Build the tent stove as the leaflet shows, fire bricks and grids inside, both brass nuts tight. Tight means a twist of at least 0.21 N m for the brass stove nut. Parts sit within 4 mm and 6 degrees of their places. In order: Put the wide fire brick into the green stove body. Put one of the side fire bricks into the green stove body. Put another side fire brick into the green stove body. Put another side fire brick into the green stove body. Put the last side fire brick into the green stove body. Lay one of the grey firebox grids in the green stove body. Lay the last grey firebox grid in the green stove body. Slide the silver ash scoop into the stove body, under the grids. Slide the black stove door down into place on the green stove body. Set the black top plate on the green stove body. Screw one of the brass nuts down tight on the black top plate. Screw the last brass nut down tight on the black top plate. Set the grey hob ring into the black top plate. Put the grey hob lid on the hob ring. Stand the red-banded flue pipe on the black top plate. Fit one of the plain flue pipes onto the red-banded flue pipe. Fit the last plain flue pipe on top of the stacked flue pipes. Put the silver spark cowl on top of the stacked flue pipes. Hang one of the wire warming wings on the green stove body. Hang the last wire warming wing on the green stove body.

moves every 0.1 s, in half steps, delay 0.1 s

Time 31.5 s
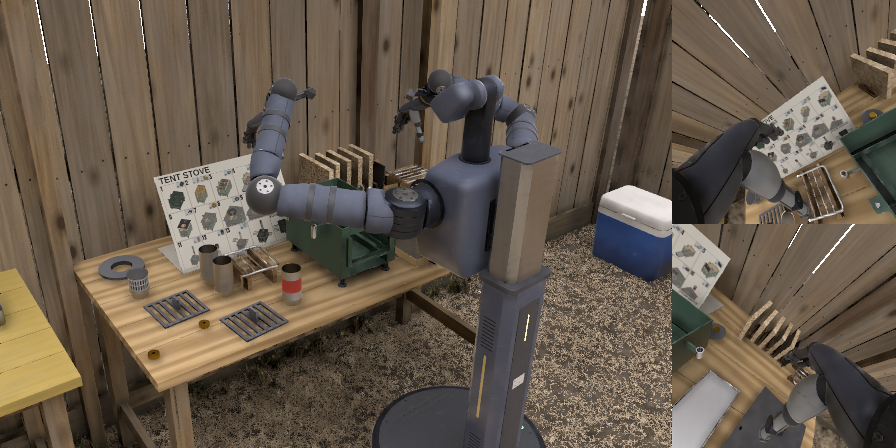C527 R556695781500600500437500578096t515488623i521606624m504606625r487607622l472604602e643681780 L451683718500600500563500422096t515512623i521394624m504394625r487393622l472396602e456679632

hold
R500494500 L500494500
R500482500e500482500 L500482500e500482500
R500464500e500464500 L500464500e500464500
R502452499e500454500 L501452497e500454500
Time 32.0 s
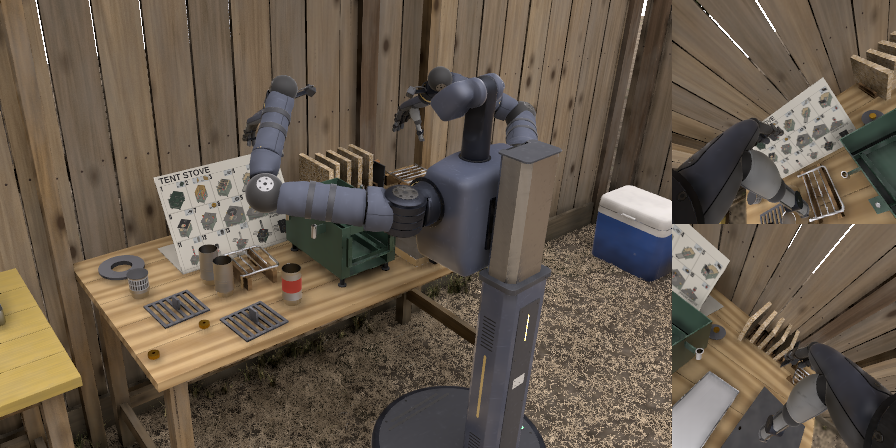C527 R556693782500600500437500578096t515488623i521606624m504606625r487607622l472604602e643679780 L451680718500600500563500422096t515512623i521394624m504394625r487393622l472396602e456678632

R501446497e498452501 L501446497e501452502
R499450498e498454501 L500450500e501454502
R500458500e500458500 L501458502e501458502
R501466502e500464500 L500464500e500464500
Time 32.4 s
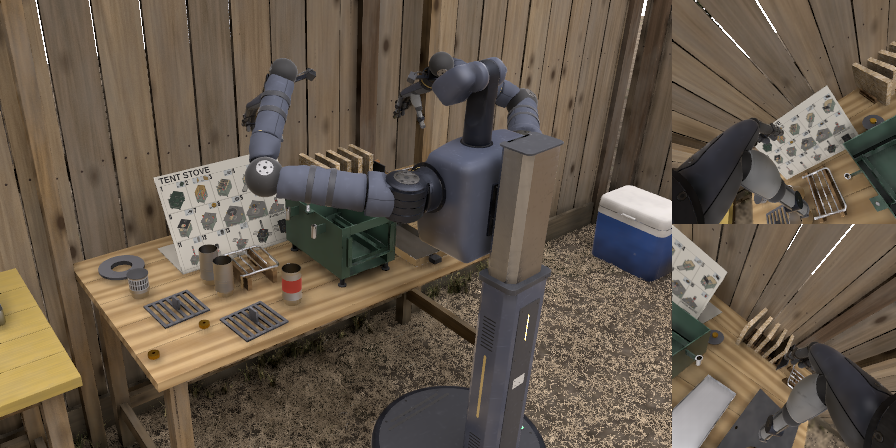C527 R556682781500600500437500578096t515488623i521606624m504606625r487607622l472604602e643669780 L451669718500600500563500422096t515512623i521394624m504394625r487393622l472396602e456667632

R500476500e504468500 L500474500e499468494
hold
hold
hold
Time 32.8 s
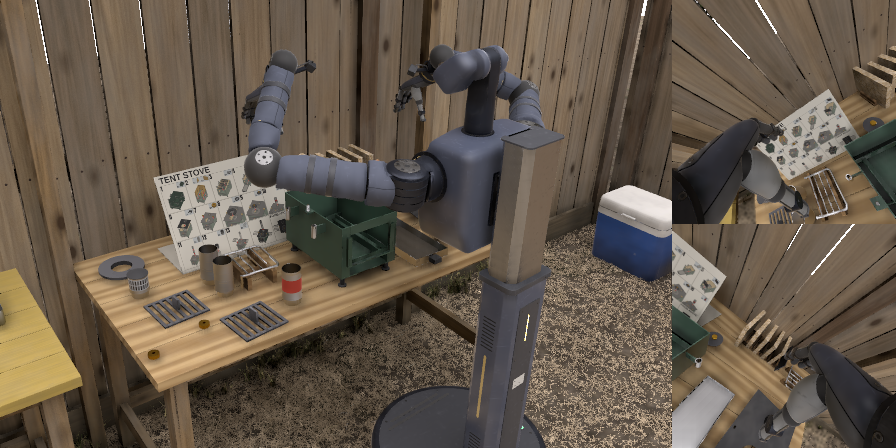C527 R556678781500600500437500578096t515488623i521606624m504606625r487607622l472604602e643662780 L451665718500600500563500422096t515512623i521394624m504394625r487393622l472396602e456661632

hold
hold
B500500501
B500500505
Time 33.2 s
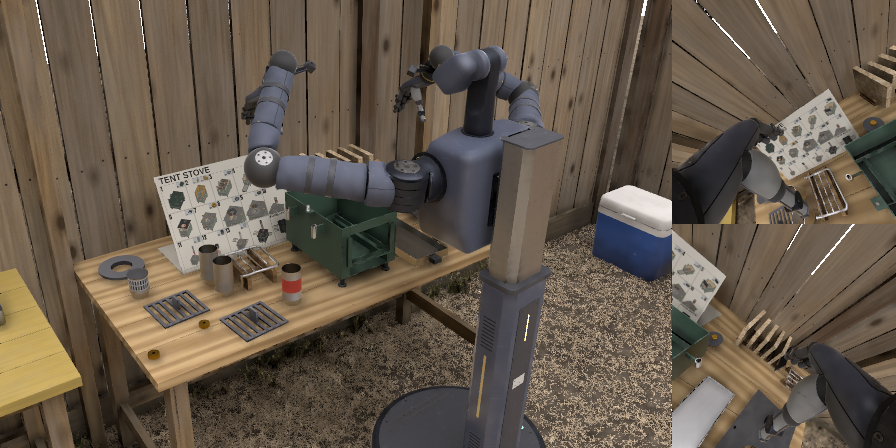C527 R556678781500600500437500578096t515488623i521606624m504606625r487607622l472604602e643663780 L451665718500600500563500422096t515512623i521394624m504394625r487393622l472396602e456661632

B500500511
B500500518
B500500524
L498500496 B500500530
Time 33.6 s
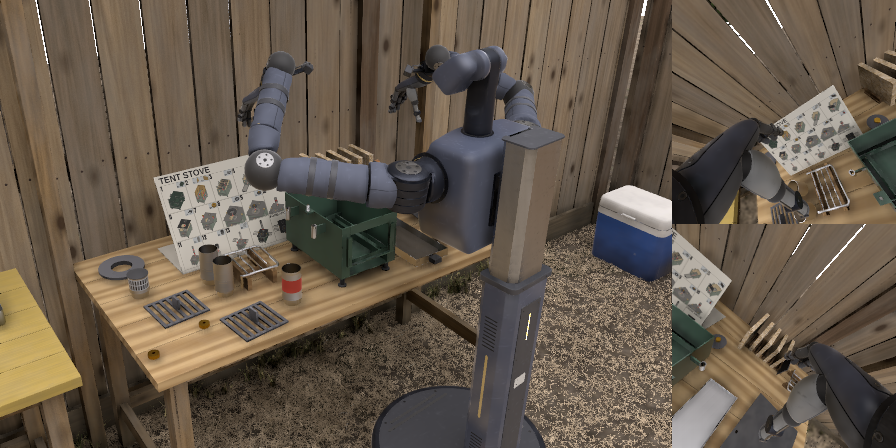C527 R551678780500600500434500575096t515488623i521606624m504606625r487607622l472604602e639663781 L448665712500600500566500425096t515512623i521394624m504394625r487393622l472396602e457661628

B500500536
B500500542
R497498499 B500500547
L499500498 B500500552
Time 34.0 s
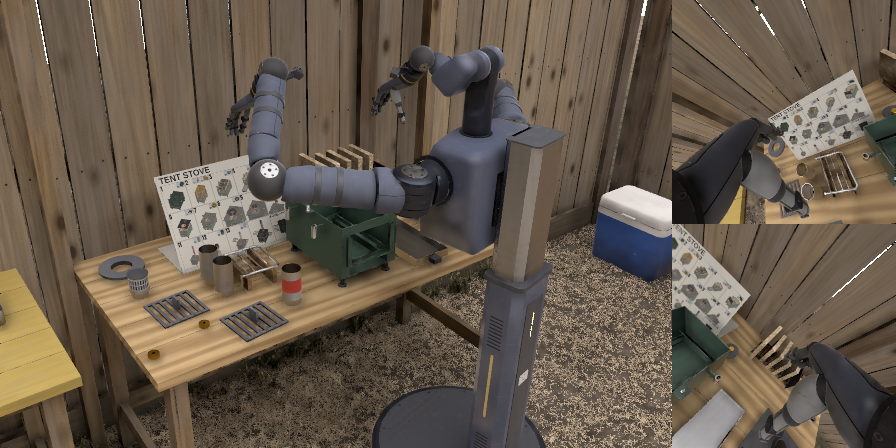C527 R537678774500600500426500567096t515488623i521606624m504606625r487607622l472604602e625663785 L442665695500600500574500433096t515512623i521394624m504394625r487393622l472396602e460661614

B500500557
B500500562
B500500567
R499500498 L501500497 B500500570
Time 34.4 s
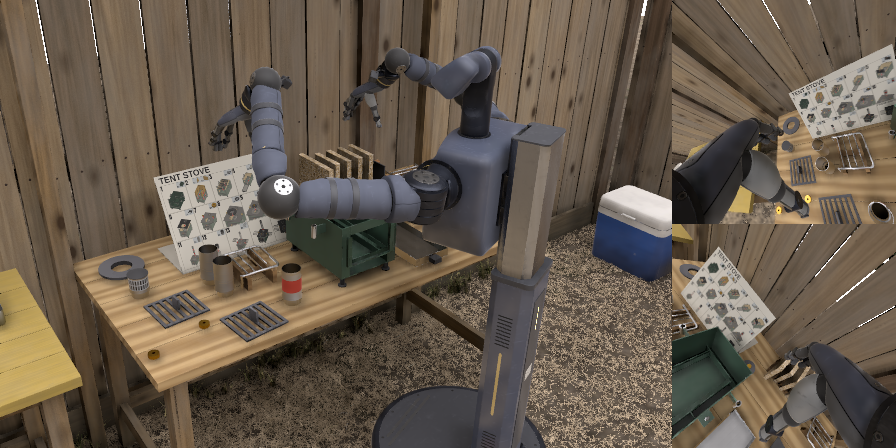C527 R515678762500600500415500553096t515488623i521606624m504606625r487607622l472604602e602663789 L436665668500600500585500447096t515512623i521394624m504394625r487393622l472396602e468661592

B500500574
B500500577
B500500579
B500500581
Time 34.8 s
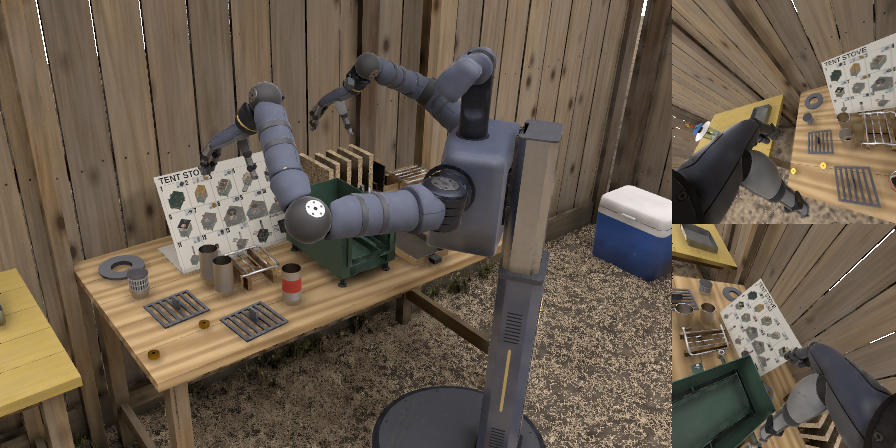C527 R492678742500600500406500533096t515488623i521606624m504606625r487607622l472604602e571663787 L437666632500600500594500467096t515512623i521394624m504394625r487393622l472396602e484661565

B500500583
B500500585
B500500586
L502498499 B500500586
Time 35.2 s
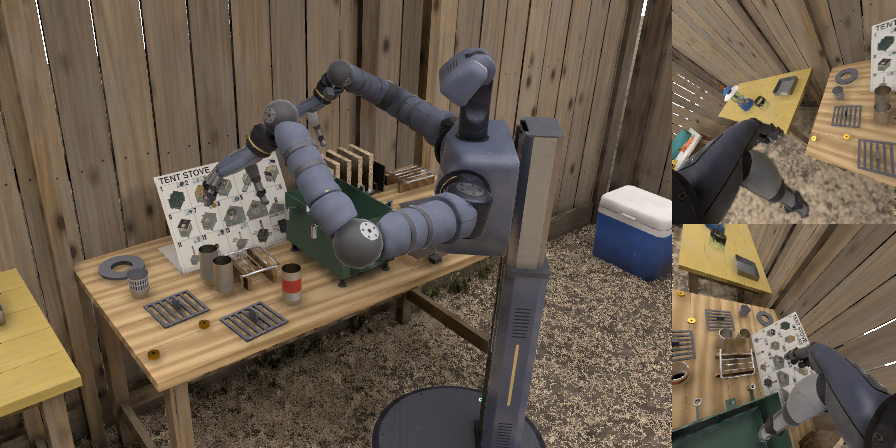C527 R472678714500600500400500508096t515488623i521606624m504606625r487607622l472604602e538663778 L446666594500600500600500492096t515512623i521394624m504394625r487393622l472396602e509661541

L502498499 B500500586
B500500585
B500500584
B500500582
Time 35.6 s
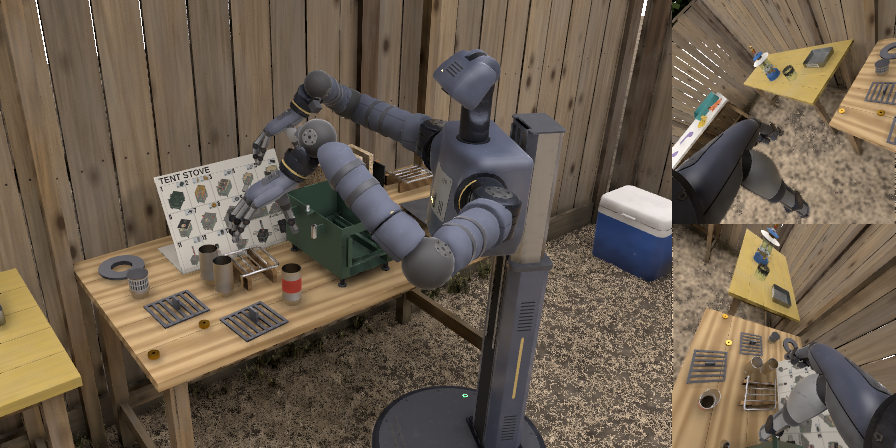C527 R460678681500600500401500483096t515488623i521606624m504606625r487607622l472604602e507663760 L466665558500600500598500517096t515512623i521394624m504394625r487393622l472396602e539661523

B500500580
B500500577
B500500574
B500500570
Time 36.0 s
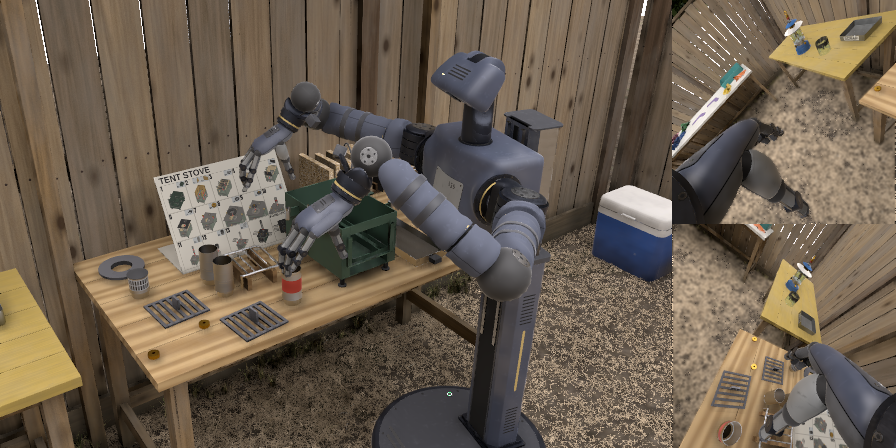C527 R457678649500600500408500460096t515488623i521606624m504606625r487607622l472604602e483663736 L491665531500600500592500540096t515512623i521394624m504394625r487393622l472396602e572661514

B500500567
B500500563
B500500558
R501500502 L498500501 B500500552
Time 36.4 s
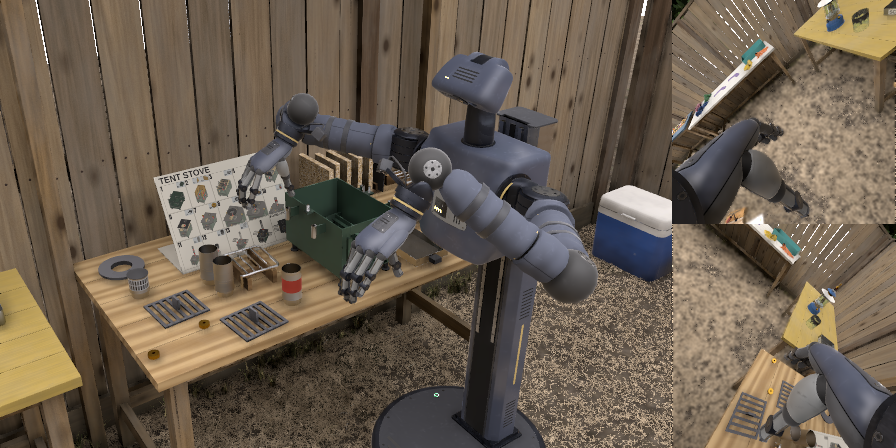C527 R460678622500600500418500443096t515488623i521606624m504606625r487607622l472604602e468663712 L517665513500600500582500558096t515512623i521394624m504394625r487393622l472396602e600661513

B500500547
R499500503 B500500542
B500500537
B500500531
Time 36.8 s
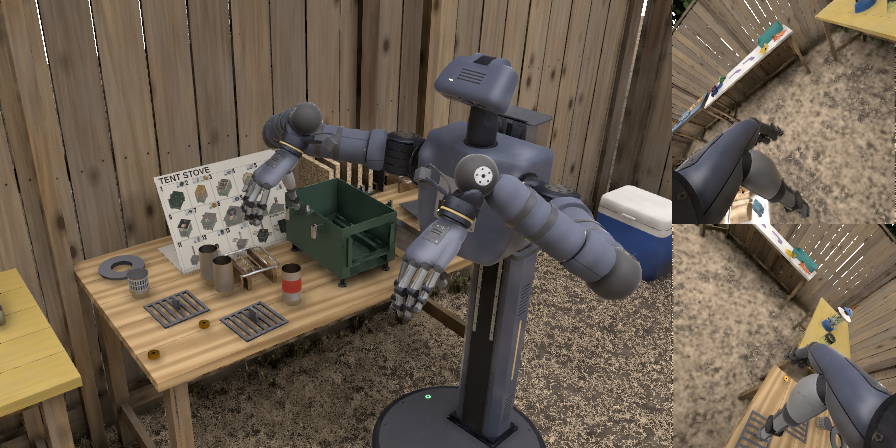C527 R465678604500600500427500432096t515488623i521606624m504606625r487607622l472604602e461663693 L536665504500600500573500568096t515512623i521394624m504394625r487393622l472396602e620661515

L499500503 B500500524
R499500503 B500500517
L496498502 B500500511
L496498502 B500500506
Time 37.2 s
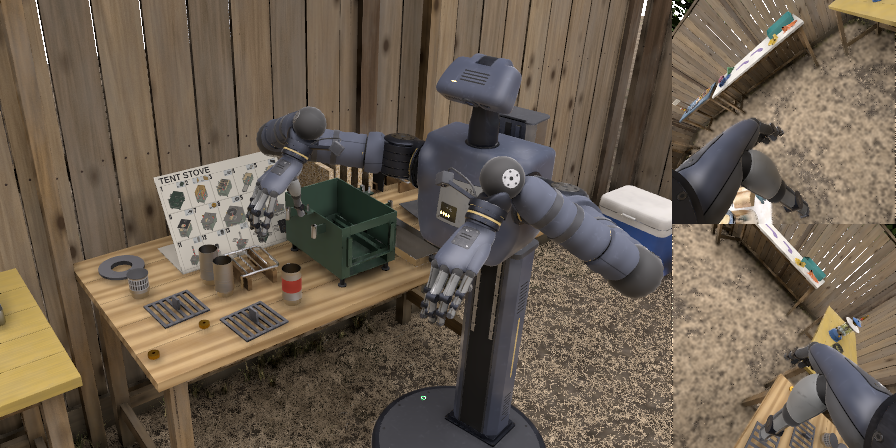C527 R468678596500600500431500427096t515488623i521606624m504606625r487607622l472604602e458663683 L546666500500600500568500573096t515512623i521394624m504394625r487393622l472396602e630661518

B494500502
B481500500
B466500499
B454500499
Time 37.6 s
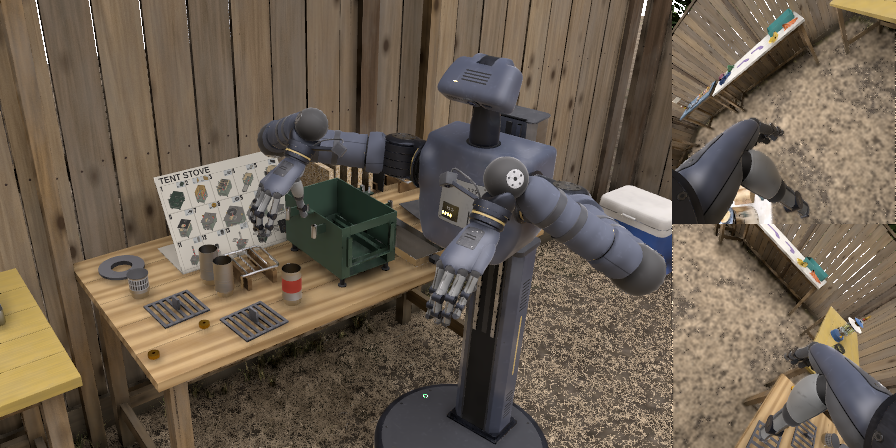C527 R471678598501600501432501427096t515488623i521606624m504606625r487607622l472604602e460663684 L549666503501600501568499573096t515512623i521394624m504394625r487393622l472396602e633661520

R510492513 B446500499
B441500500
B442500500
B448500500
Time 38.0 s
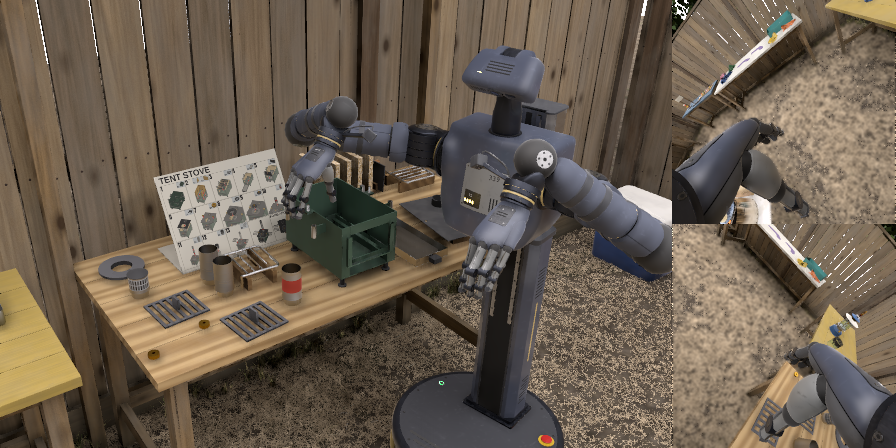C527 R488677617500600500432500427096t515488623i521606624m504606625r487607622l472604602e475663701 L566665522500600500568500573096t515512623i521394624m504394625r487393622l472396602e648661537

B457500500
B470500500
B485500500
B497500497
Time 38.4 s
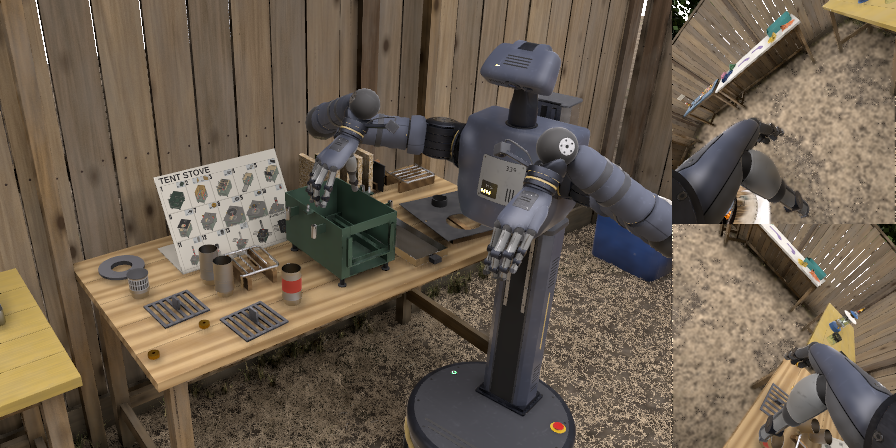C527 R500677630500600500432500427096t515488623i521606624m504606625r487607622l472604602e488663715 L578665535500600500568501573096t515512623i521394624m504394625r487393622l472396602e661661551

B501500489
B501500477
L500498504 B500500466
B500500456
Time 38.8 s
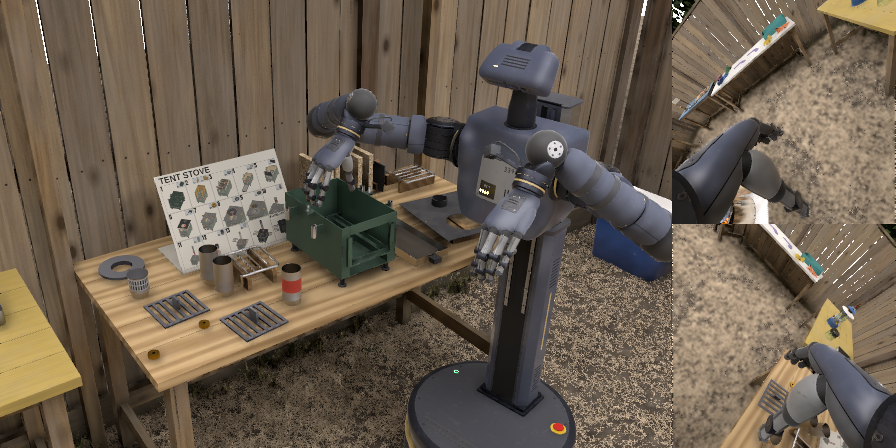C527 R497678634500600501429500430096t515488623i521606624m504606625r487607622l472604602e489663719 L571666535500600500571500570096t515512623i521394624m504394625r487393622l472396602e657661550

R498500505 L498498505 B500500448
R496502502 B500500440
B500500434
B500500428
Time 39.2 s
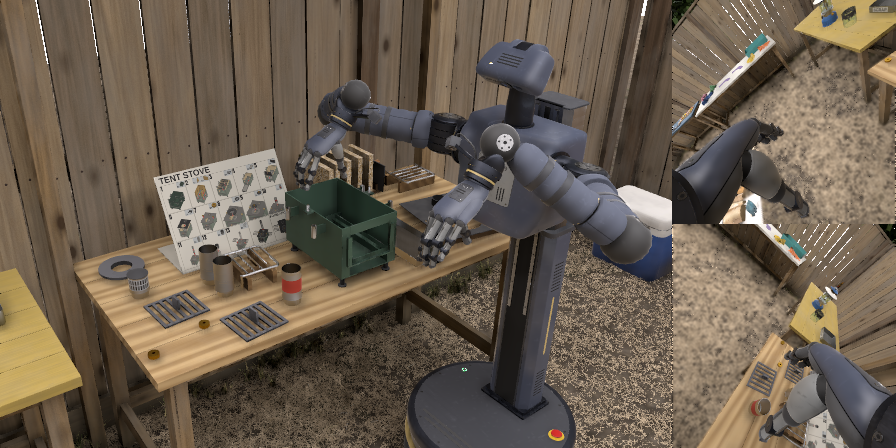C527 R490678656500600500418500442096t515488623i521606624m504606625r487607622l472604602e496663740 L547666546500600500582500558096t515512623i521394624m504394625r487393622l472396602e637661547

R502498504 L500498504 B500500424
L499498503 B500500421
B500500420
B500500420
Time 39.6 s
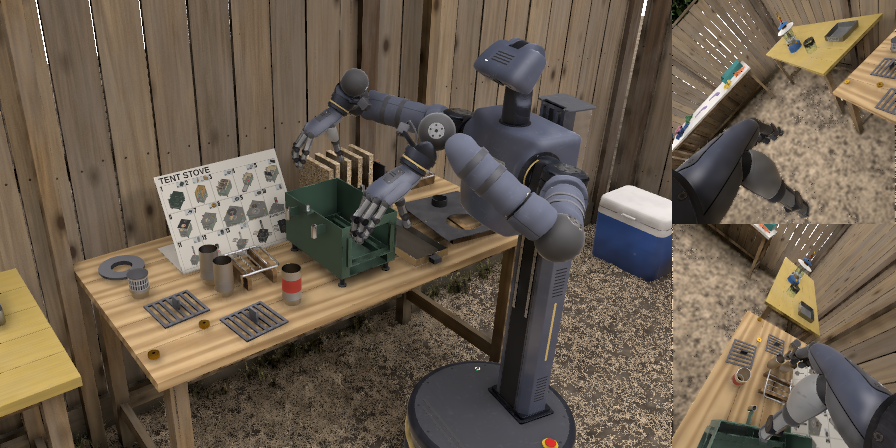C527 R488678687500600500407500463096t515488623i521606624m504606625r487607622l472604602e512663767 L517665568500600500593500537096t515512623i521394624m504394625r487393622l472396602e605661547

B500500421
B500500424
B500500429
B500500435
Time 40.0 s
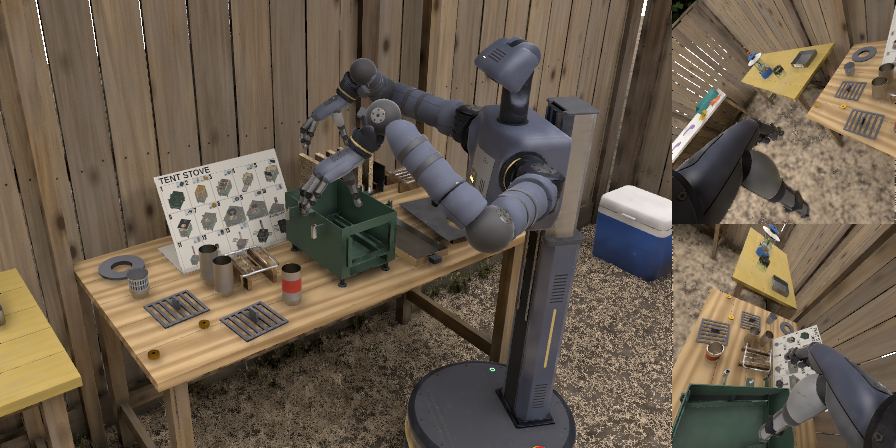C527 R492678719500600500401500485096t515488623i521606624m504606625r487607622l472604602e535663791 L493665596500600500599500515096t515512623i521394624m504394625r487393622l472396602e573661555

B500500442
B500500450
L503500496 B500500460
B500500470
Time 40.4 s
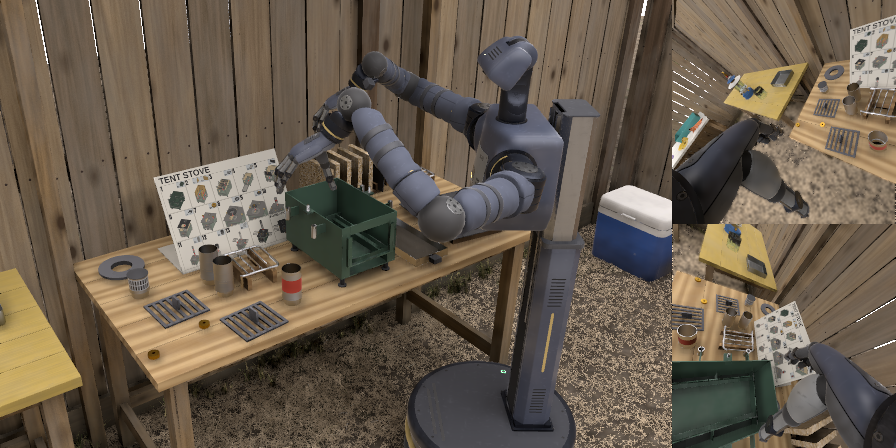C527 R500678740500600500400500502096t515488623i521606624m504606625r487607622l472604602e556663805 L480665619500600500600500498096t515512623i521394624m504394625r487393622l472396602e551661566

R500500496 B500500480
B500500490
R498500496 L500500496
hold
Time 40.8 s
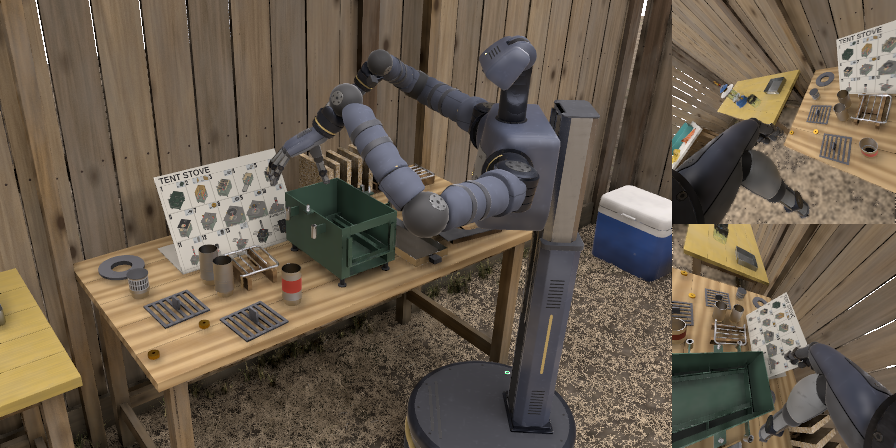C527 R503678746500600500400500507096t515488623i521606624m504606625r487607622l472604602e564663809 L477665626500600500600500493096t515512623i521394624m504394625r487393622l472396602e544661571

hold
hold
hold
R486512513500496500500t500505501i500495501m500494500r500494500l500496502
R470526525500490500500t500512501i500488501m500488500r500488500l500491505
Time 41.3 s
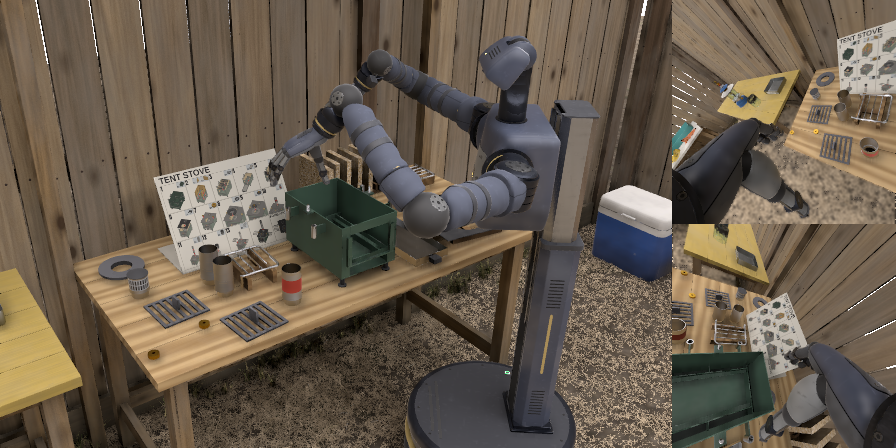C527 R503678746500600500400500507096t515488623i521606624m504606625r487607622l472604602e563663809 L478665626500600500600500493096t515512623i521394624m504394625r487393622l472396602e544661571

R455540541500484500500t500512501i500487501m500488500r500488500
R448550553500480500500t500513500i500489500m500488500r500488500l501494503
R444556564500478500500t500512500i500489500m500488500r500488500l501491503
R448558571500476500500t500512500i500489500m500488500r500488500l501490502
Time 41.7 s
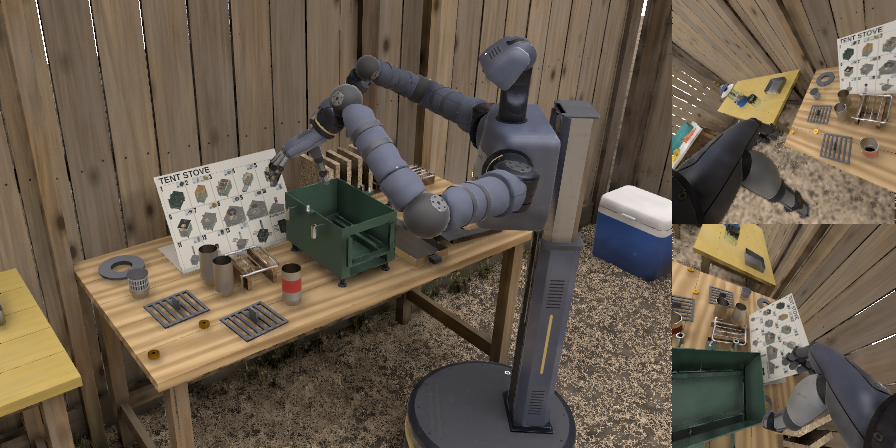C527 R494686754501600500400501496075t515502624i521591626m504593625r488593622l472595607e567668812 L478665625500600500600500493096t515512623i521394624m504394625r487393622l472396602e544661571

R454558575499476503500t500512500i500489500m500488500r500488500l500490501
R458556580499478503500t500511500i500489500m500488500r500488500l500487500
R465556585501478502500t500510500i500489500m500489500r500490500l500488500
R472556586501478502500t500507500i500494500m500495500r500495500l500495500
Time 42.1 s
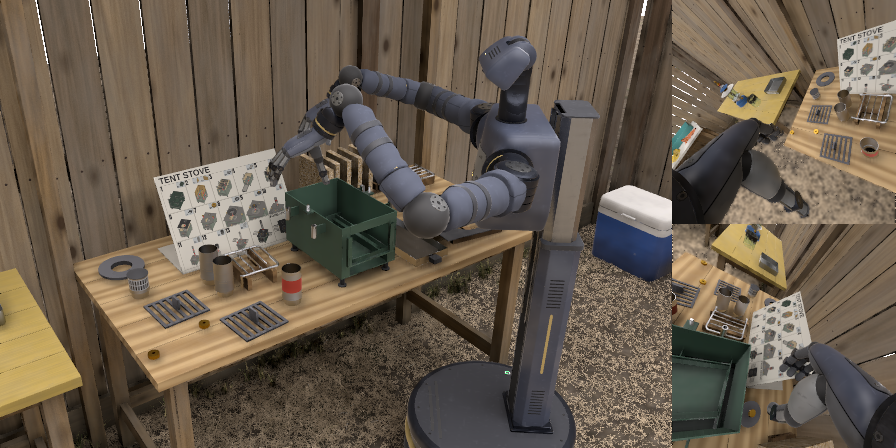C527 R483698770500600500402500479045t515517624i521577626m504577625r488577622l473581609e572674815 L478665625500600500600500493096t515512623i521394624m504394625r487393622l472396602e544661571

R478554590500478500500t500502500i500496500m500497500r500497500l500496500
R486552591500478500500t500499500e513510505
R491550593501478502500t500504499i500496499m500497499
R498550594501480502500t500502500i500500499m500499500
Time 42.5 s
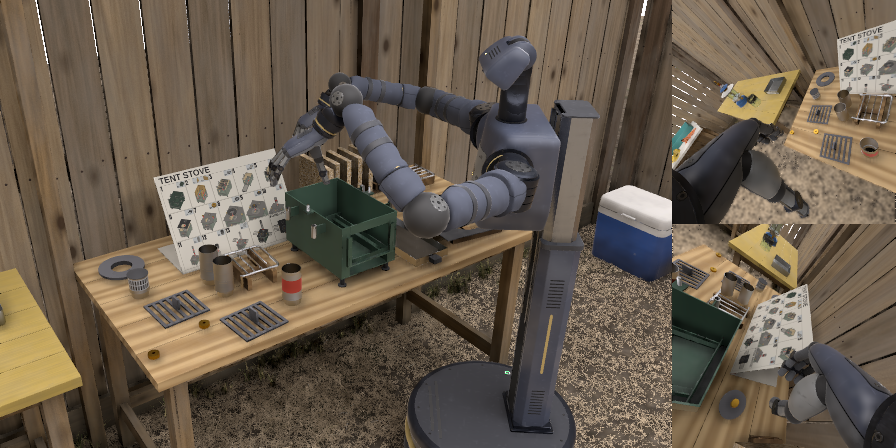C527 R478710789501600499407501463033t515522625i521570626m504571625r488571622l473573609e575678816 L478665626500600500600500493096t515512623i521394624m504394625r487393622l472396602e544661571

R502550594501480502500i500501500
R506546592500480500500
R512544587502482499500
R513538578503484501500
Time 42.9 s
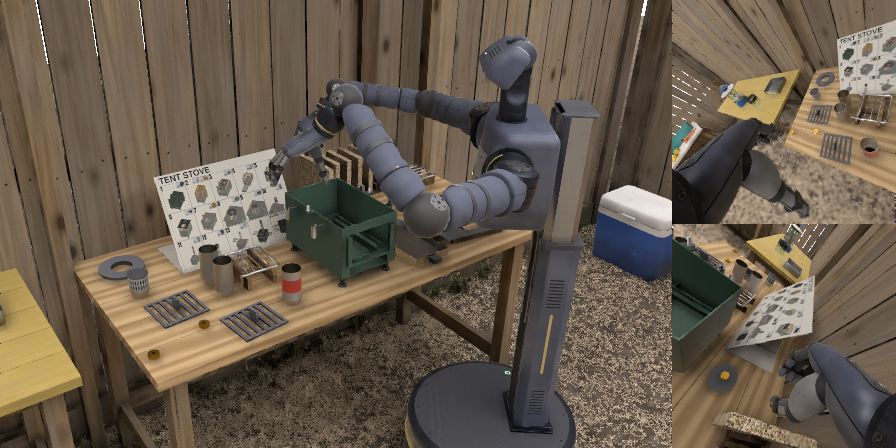C527 R478721810500600499414500450031t515524624i521570625m504570625r488571622l473572609e575681815 L478665626500600500600500493096t515512623i521394624m504394625r487393622l472396602e544661571

R511530561501486502500
R509520542500490500500
R505512520
R501502506
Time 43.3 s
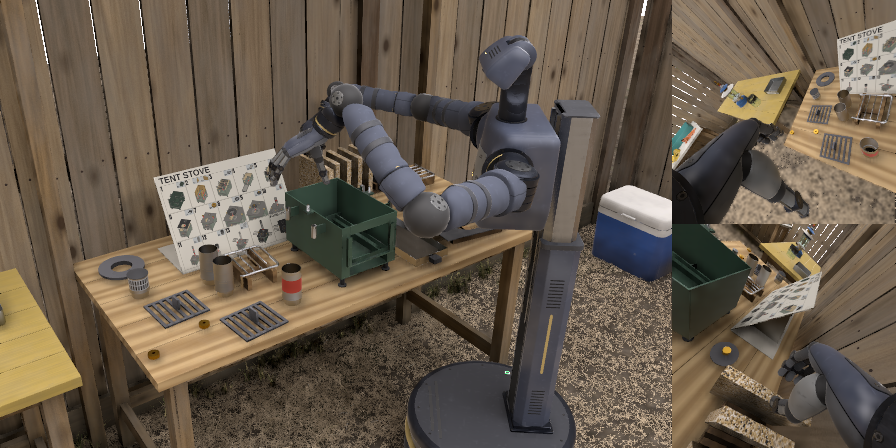C527 R480728823500600499419499441031t515524624i521570625m504570625r488571622l473572609e571683813 L478665626500600500600500493096t515512623i521394624m504394625r487393622l472396602e544661571

hold
hold
R501518502
R504538503
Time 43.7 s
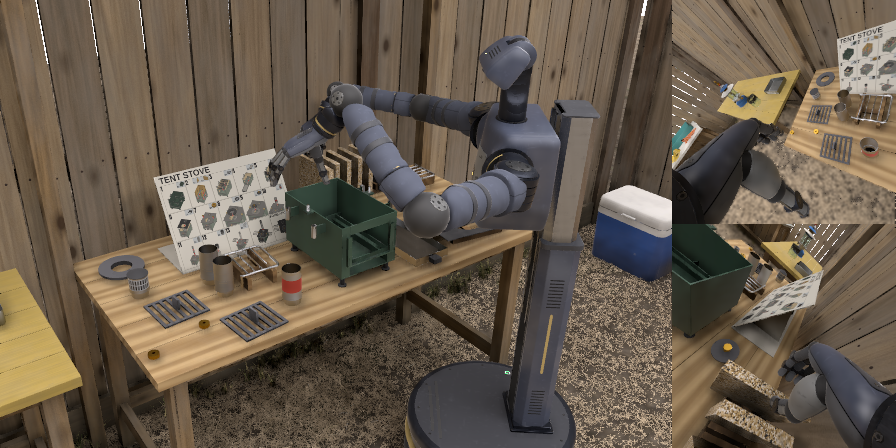C527 R481728824500600500419500441031t515524624i521570625m504570625r488571622l473572609e571683813 L478665625500600500600500493096t515512623i521394624m504394625r487393622l472396602e544661571

R504544503
R501536502
R500520500
hold
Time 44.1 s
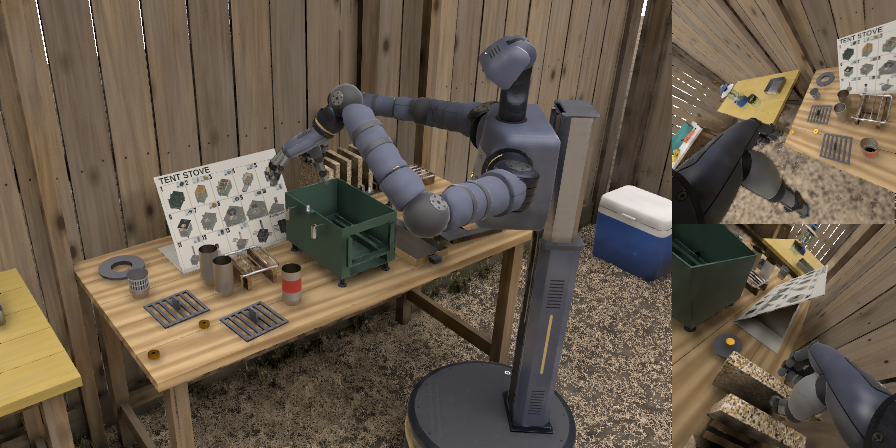C527 R481736825500600500419500441031t515524624i521570625m504570625r488571622l473572609e571686812 L478665626500600500600500493096t515512623i521394624m504394625r487393622l472396602e544661571

hold
hold
hold
R501500502
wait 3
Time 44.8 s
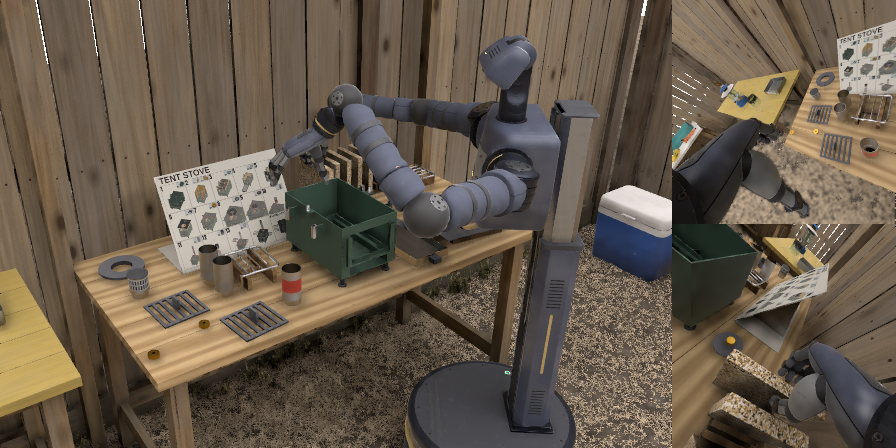C527 R481737825500600500419500441031t515524624i521570625m504570625r488571622l473572609e571687812 L478665626500600500600500493096t515512623i521394624m504394625r487393622l472396602e544661571

Rt500505500i500495500m500495500r500495500l500492500
Rl500490500
Rt500505500i500495500m500495500r500495500l500495500
Rt500505500i500495500m500495500r500495500l500496500
Rt500504500i500495500m500495500r500495500l500498500
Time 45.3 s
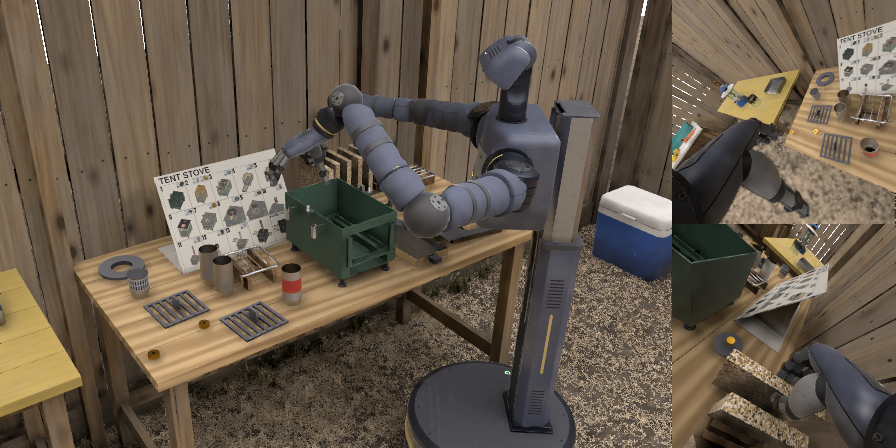C527 R481737825500600500419500441020t515529625i521565625m504564625r488565622l473564609e571687812 L478665626500600500600500493096t515512623i521394624m504394625r487393622l472396602e544661571

Rt500500499i500499500m500499500r500494500l500496500
Rt501511496i500495498m500498498
Rt502521493i500491497m500496498r500497499
R502490499t502526491i499489496m500494498r500496498e504490505
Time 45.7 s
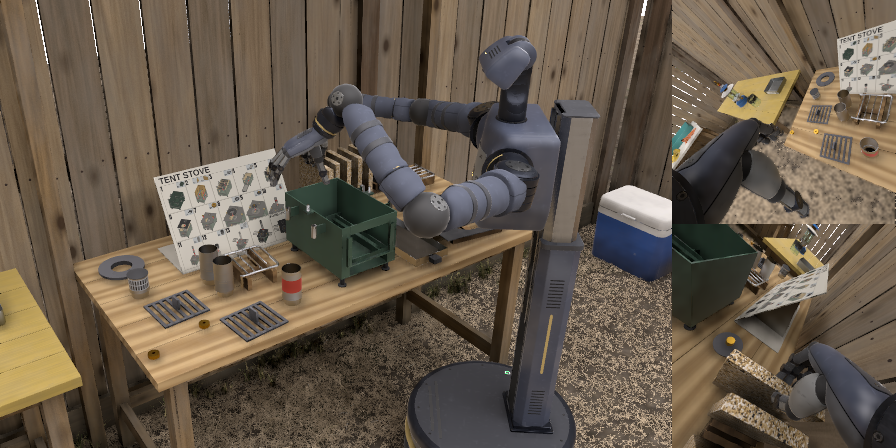C527 R481737825500600500419500441016t515530624i521561625m504562625r487561622l472561609e571687812 L478665626500600500600500493096t515512623i521394624m504394625r487393622l472396602e544661571

R502470499t503527489i499487495m500493497r501495498
R496444491501504502500t502525490
R488424475501508502500t502523491i500487495m501494497r501495498
R479412455500514500500t502521492i500488496
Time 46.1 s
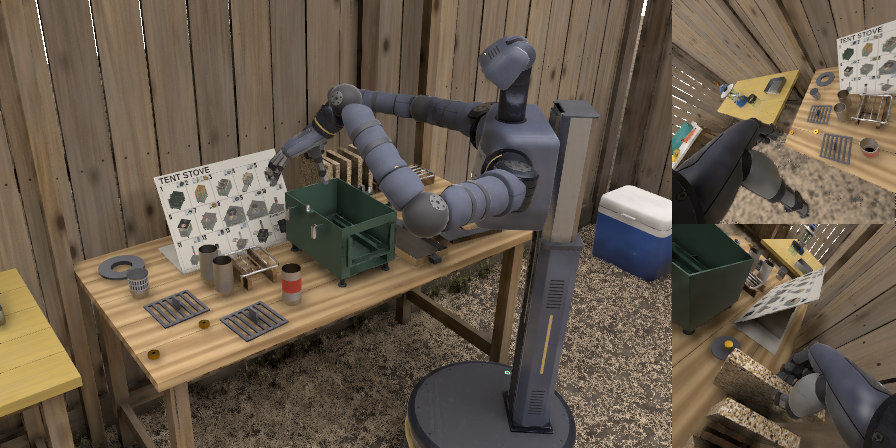C527 R480730824500600500418500442014t516532624i521562625m504562625r488561622l472560609e572684813 L477665626500600500600500493096t515512623i521394624m504394625r487393622l472396602e544661571

R471412439500520500500t500519493r500497499
R468418429500522500500i499488496m500495498r500498499
R470420428500524500500t499518493
R475418428500524500500t499518494i499489496m500496498e487466495
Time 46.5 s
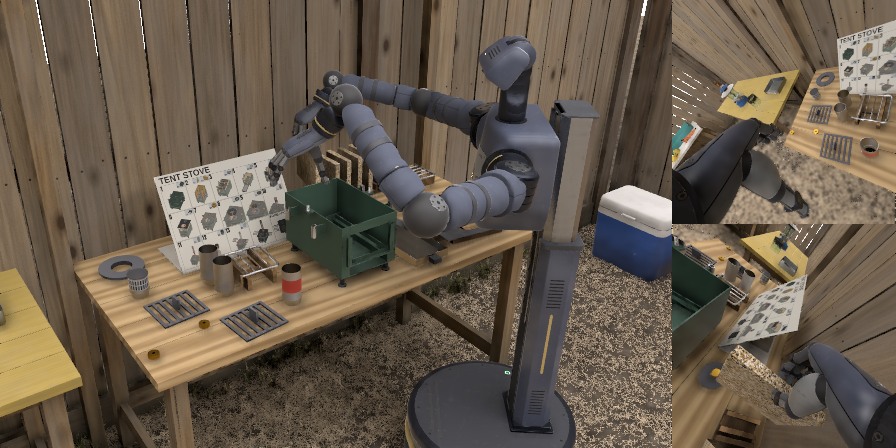C527 R474712811500600500411500454014t517532624i521563625m504562625r488560622l472560609e571679814 L477665626500600500600500493096t515512623i521394624m504394625r487393622l472396602e544661571

R480414430500524500500t499517494
R484414428500524500500
R485416427500524500500
R486420425498526501500t499519493i500488496m500495498
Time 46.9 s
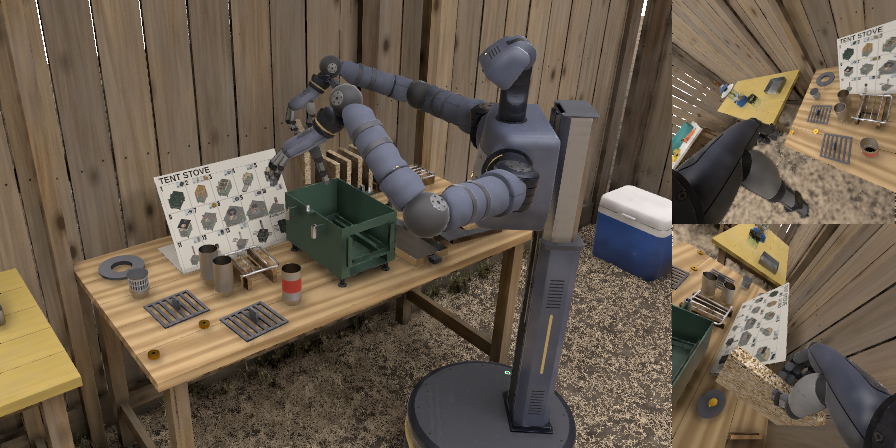C527 R470695795500600501404501471015t516532624i521562625m504562625r488560621l472560609e568672812 L478665626500600500600500493096t515512623i521394624m504394625r487393622l472396602e544661571

R490430418498528501500
R500450411500532500500t499520493
R511474406500536500500
R521490408500538500500e482482484
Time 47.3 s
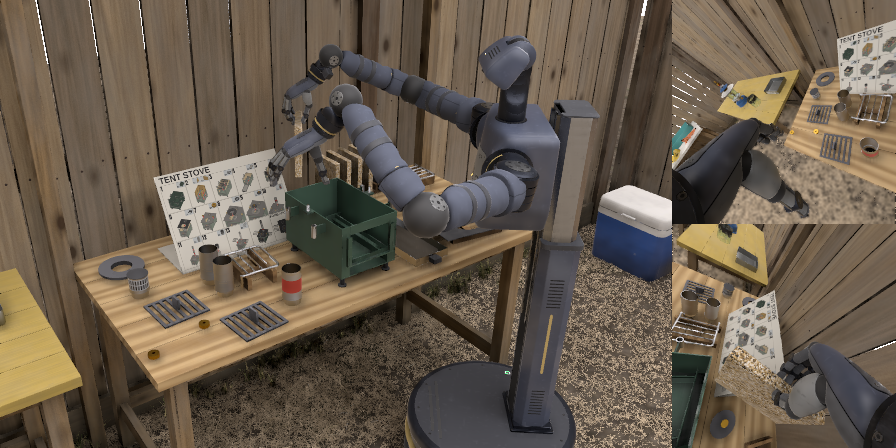C527 R469682777500600500400500493015t516532624i521562625m504562625r488561622l472560609e561666808 L477665626500600500600500493096t515512623i521394624m504394625r487393622l472396602e544661571

R531494412500538500500
R541498419500538500500
R547502422499538498500
R553504430499536498500
